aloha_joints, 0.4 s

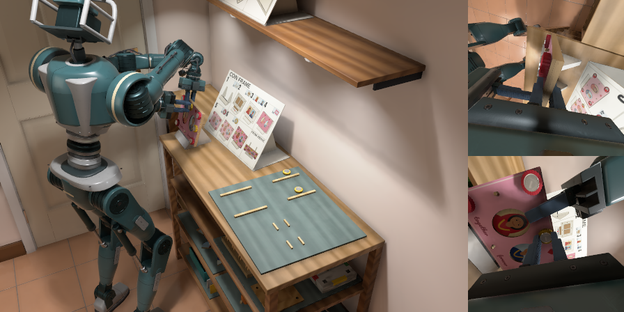R joints 103 -10 -136 108 52 -104 66, 459 -69 970, 83 -45 -32, 28 -15 95, 21. L joints 79 -10 -80 33 -89 102 -73, 502 -40 949, -38 -4 -93, 83 -45 -32, 12. Torso joints 439. Base. Camera -842 -1269 1879, 67 49 -55, 58 -81 -1
[1.380, -0.179, -1.398, 0.568, -1.554, 1.781, -1.269, 0.11, 1.791, -0.182, -2.381, 1.890, 0.901, -1.815, 1.158, 0.19, 0.439, 0.000, 0.000, 0.000]

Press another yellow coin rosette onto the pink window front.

[1.370, -0.192, -1.405, 0.539, -1.560, 1.770, -1.286, 0.00, 1.786, -0.160, -2.408, 1.859, 0.869, -1.771, 1.136, 0.00, 0.439, 0.000, 0.000, 0.000]
